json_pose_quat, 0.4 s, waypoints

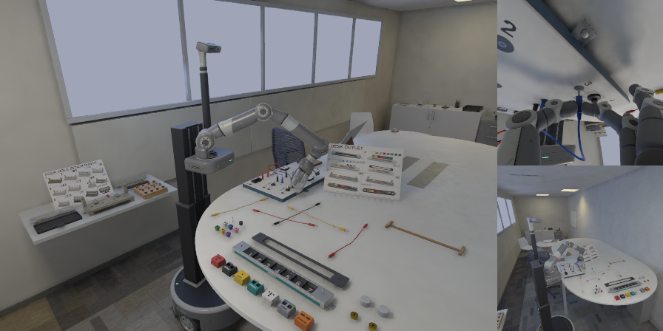R 559 180 57, -47 -38 -80, 56 -83 6, 4, tips 0 -16 158, 30 94 176, 0 12 160, -30 95 176. Base. Camera 1250 -1362 798, -51 79 -35, 84 54 -2
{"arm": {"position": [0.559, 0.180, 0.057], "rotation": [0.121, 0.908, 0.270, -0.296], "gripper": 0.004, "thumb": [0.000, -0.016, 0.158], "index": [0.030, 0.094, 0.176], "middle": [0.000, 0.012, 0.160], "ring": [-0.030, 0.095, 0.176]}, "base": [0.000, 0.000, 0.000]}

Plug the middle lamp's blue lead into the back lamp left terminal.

{"arm": {"position": [0.559, 0.181, 0.054], "gripper": 0.000, "thumb": [0.000, -0.001, 0.147], "index": [0.030, 0.095, 0.176], "middle": [0.000, -0.009, 0.148]}, "base": [0.000, 0.000, 0.001]}
